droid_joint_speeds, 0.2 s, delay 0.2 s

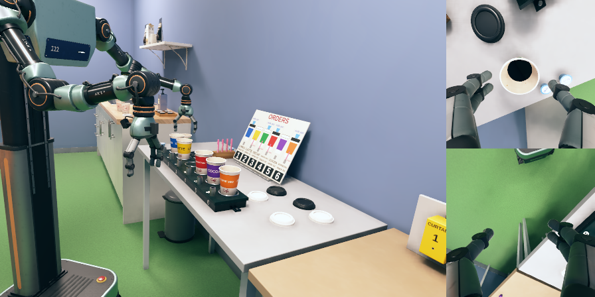R joints 33 4 73 3 -105 -80, 584 -267 183, 0 0 -100, 19 98 0, 91, tips 0 -55 145, 12 53 147, -12 53 146. L joints -4 58 72 60 -77 -6, 378 617 122, 0 0 -100, -99 -17 0, 94, tips 0 56 146, 12 -55 146, -12 -55 147. Torso joints 915. Base. Camera 985 -1016 459, -21 95 -24, 97 24 7

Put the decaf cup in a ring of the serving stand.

[0.00, 0.00, -0.01, 0.00, 0.00, 0.00, 0.28, 0.000, 0.000, 0.000, 0.000, 0.000, 0.000, 0.000, 0.000, 0.000, 0.19, -0.24, -0.28, -0.24, 0.03, -0.19, 0.25, 0.000, 0.000, 0.000, 0.000, 0.000, 0.000, 0.000, 0.000, 0.000, 0.000, 0.000, 0.000, 0.00]
